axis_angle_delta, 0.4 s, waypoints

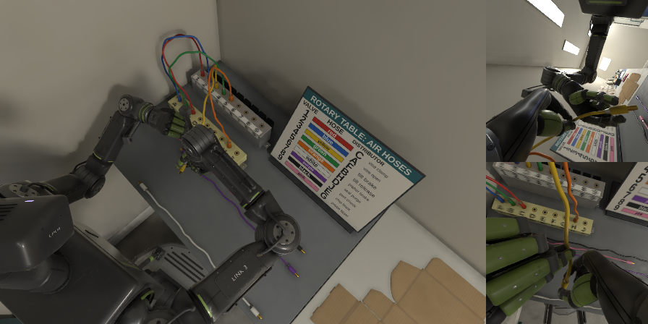R 398 53 164, -50 48 -72, 67 -31 -67, 8, tips 15 30 125, 15 64 125, 7 42 70, -9 40 64, -22 40 57. L 464 65 228, 34 -84 -42, 32 52 -79, 0, tips 16 -38 126, 16 -54 126, 6 -45 63, -10 -43 56, -22 -42 51. Base. Camera 178 -307 1034, 35 23 -91, 57 -82 1

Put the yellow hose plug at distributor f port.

right position: -0.1 -0.2 0.0; gripper: 0.7; thumb: 0.0 0.3 0.0; index: 0.0 -0.2 0.0; middle: 0.0 0.1 0.3; ring: 0.0 0.0 0.2; little: 0.1 -0.1 0.2
left position: 0.0 0.0 0.0; rotation: -0.71 0.68 -0.15 0.1; gripper: 0.1; thumb: 0.1 -2.5 -0.9; index: 0.5 2.4 -1.0; middle: 0.0 0.0 0.0; ring: 0.0 0.0 0.0; little: 0.0 0.0 0.0
base: 0.0 0.0 0.0
